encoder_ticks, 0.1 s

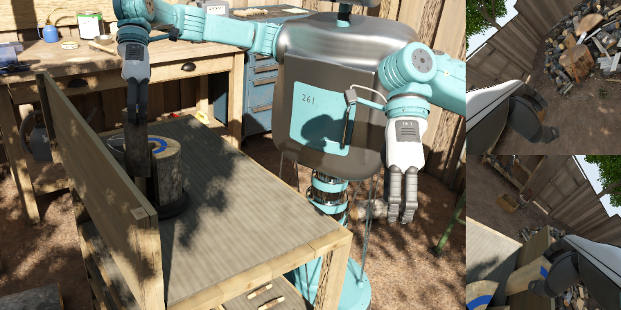R joints 113 21 -85 48 103 -69 -22, 679 -146 289, 9 -3 -100, 68 73 3, 42, tips 16 18 124, 21 75 125, 4 74 125. L joints 98 52 -68 97 52 -99 62, 587 352 242, 3 8 -100, -87 -48 -7, 47, tips 16 -15 125, 21 -78 126, 4 -78 126. Torso joints 283. Base. Camera 1174 481 620, -69 -54 -48, -62 78 2
3336,2292,1079,2591,3218,1266,1799,42,16,18,124,21,75,125,4,74,125,3158,2639,1273,3153,2635,926,2758,47,16,-15,125,21,-78,126,4,-78,126,283,0,0,2048

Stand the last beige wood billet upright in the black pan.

3287,2364,1045,2730,3180,1352,1871,27,18,40,119,20,61,122,4,66,123,3157,2640,1274,3153,2635,927,2758,48,16,-15,125,21,-79,126,4,-78,126,283,0,0,2048
